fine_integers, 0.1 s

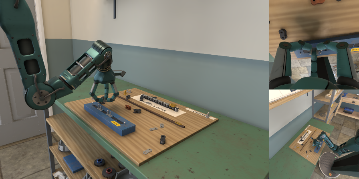R 386 36 67, 1 -1 -100, -60 -80 0, 18, tips 0 -16 136, 14 8 136, -17 10 137. Base. Camera -4 -648 368, 60 74 -30, 78 -62 3
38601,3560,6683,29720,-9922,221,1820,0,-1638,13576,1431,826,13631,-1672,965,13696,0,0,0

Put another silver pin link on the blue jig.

36333,6015,6477,30473,-7577,59,354,0,-1456,13463,1067,647,13393,-1073,666,13299,-12,0,0
